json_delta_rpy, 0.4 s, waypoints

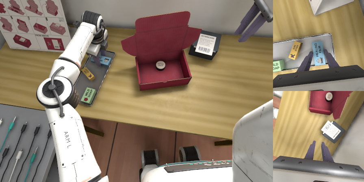R 553 -258 203, 1 0 -100, 100 3 1, 26. L 653 334 24, 9 19 -98, 91 -41 0, 53. Base. Camera 185 133 643, 39 4 -92, -8 -99 -8

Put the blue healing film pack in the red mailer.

{"left": {"position": {"x": 0.4, "y": 0.8, "z": -0.2}, "grip": 0.37}, "base": {"forward": -0.1, "left": 0.1, "turn_left": 0.0}}
